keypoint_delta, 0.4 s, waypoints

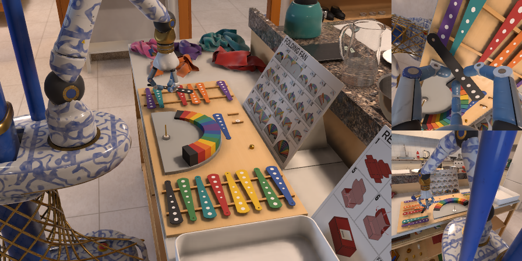R -115 681 1398, -2 100 1, 99 2 15, 26, tips 0 -21 132, 20 11 132, -17 8 132. Base. Camera 1573, -1 52 85, 100 2 0

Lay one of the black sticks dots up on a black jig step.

R505500443519501484473501513t500502500i495498497m504500498 B500500500
